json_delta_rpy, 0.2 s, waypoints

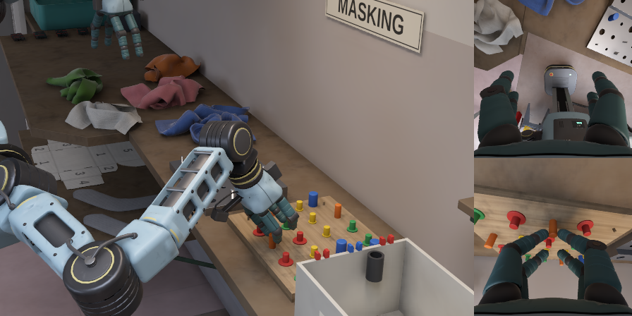R 442 -479 56, 49 -9 -87, 17 98 0, 12, tips 19 -14 131, 19 14 131, -19 15 131, -19 -15 131. L 486 103 271, 0 0 -100, 0 -100 0, 112, tips 19 66 131, 19 -66 131, -19 -66 131, -19 66 131. Base. Camera -342 -1242 667, 61 68 -40, 75 -67 0

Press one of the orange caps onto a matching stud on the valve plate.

{"right": {"position": {"x": 0.0, "y": 0.1, "z": -3.3}, "grip": 0.00, "thumb": {"thumb_x": 0.0, "thumb_y": 23.6, "thumb_z": -12.0}, "index": {"index_x": 0.0, "index_y": -34.9, "index_z": -20.8}, "middle": {"middle_x": 0.0, "middle_y": -34.5, "middle_z": -20.3}, "ring": {"ring_x": 0.0, "ring_y": 34.5, "ring_z": -20.3}}, "left": {"position": {"x": 0.1, "y": 0.8, "z": 0.0}, "rotation": {"roll": -0.1, "pitch": -0.1, "yaw": 0.0}}, "base": {"forward": 0.1, "left": -0.5, "turn_left": 0.0}}
